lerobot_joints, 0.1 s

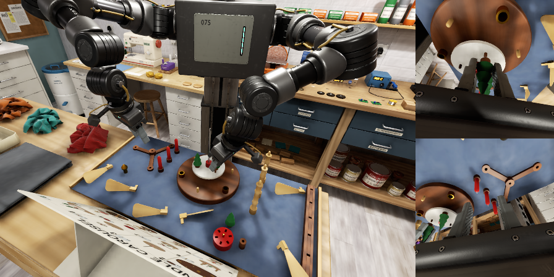R joints 110 34 -124 109 -58 25 18, 457 -232 181, -24 17 -96, -58 -82 0, 44. L joints 94 12 -114 92 -50 18 48, 483 23 112, -21 -31 -93, 82 -57 0, 28. Torso joints 827. Camera 990 40 587, -80 -8 -59, -12 99 3
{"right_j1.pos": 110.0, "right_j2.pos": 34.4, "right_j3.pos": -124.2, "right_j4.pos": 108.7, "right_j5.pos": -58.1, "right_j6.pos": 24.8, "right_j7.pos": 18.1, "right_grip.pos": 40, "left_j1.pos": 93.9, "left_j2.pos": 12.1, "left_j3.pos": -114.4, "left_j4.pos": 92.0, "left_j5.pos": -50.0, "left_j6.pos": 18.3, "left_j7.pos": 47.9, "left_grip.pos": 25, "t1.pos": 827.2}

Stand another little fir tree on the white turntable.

{"right_j1.pos": 110.0, "right_j2.pos": 34.4, "right_j3.pos": -124.2, "right_j4.pos": 108.7, "right_j5.pos": -58.1, "right_j6.pos": 24.8, "right_j7.pos": 18.1, "right_grip.pos": 40, "left_j1.pos": 93.5, "left_j2.pos": 12.0, "left_j3.pos": -114.5, "left_j4.pos": 91.7, "left_j5.pos": -49.8, "left_j6.pos": 18.1, "left_j7.pos": 47.7, "left_grip.pos": 16, "t1.pos": 827.2}
